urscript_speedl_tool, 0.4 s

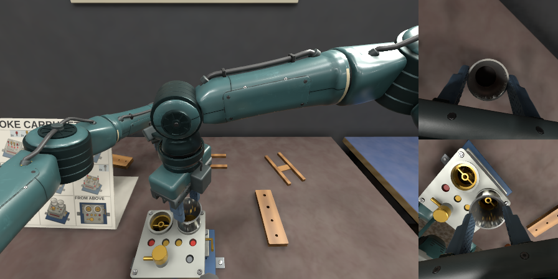R -43 326 220, -1 100 0, 49 0 87, 43. L -175 465 584, -20 91 35, 86 0 50, 57. Base. Head 0 37. Camera 516, 0 60 80, 100 0 0

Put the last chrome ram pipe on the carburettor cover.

speedl(in_tool([-0.022, 0.034, -0.041, 0.00, 0.00, 0.00]), a=5) # right
rq_move(156) # right
speedl(in_tool([0.003, -0.003, -0.076, -0.08, 0.00, 0.20]), a=5) # left
rq_move(137) # left
set_base([0.000, 0.000, 0.000])
set_head([0.00, 0.00])
